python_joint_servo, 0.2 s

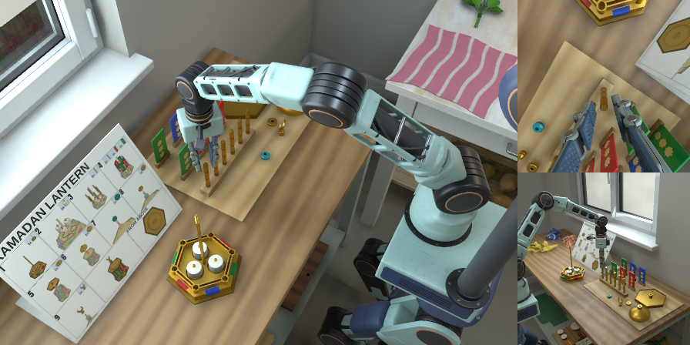R joints -31 46 -33 82 27 60 33, 595 101 140, 0 0 -100, 65 76 0, 28. Torso joints 343. Base. Camera 70 757 1242, 29 -51 -81, -87 -50 1
arm.servo_j([-0.545, 0.798, -0.583, 1.436, 0.472, 1.052, 0.571])
arm.gripper.move(0.028)
torso.move(0.343)
base.move(0.000, 0.000, 0.000)

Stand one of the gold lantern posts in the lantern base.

arm.servo_j([-0.540, 0.816, -0.572, 1.448, 0.484, 1.019, 0.569])
